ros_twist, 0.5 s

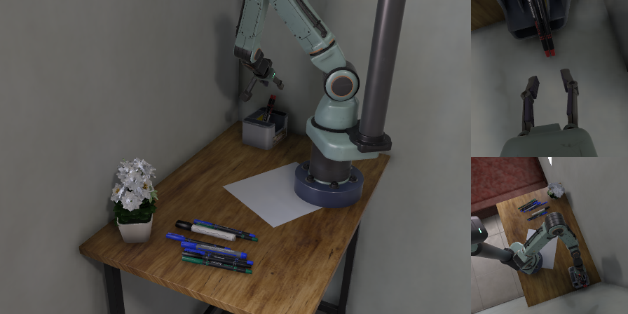R 59 -328 169, -48 -64 -60, 79 -62 3, 36. Camera 463 1002 661, -19 -86 -47, -98 21 2

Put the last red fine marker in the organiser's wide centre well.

twist: {linear: {x: 0.011, y: 0.019, z: 0.087}, angular: {x: 0.00, y: 0.00, z: 0.00}}
gripper: {position: 0.036}
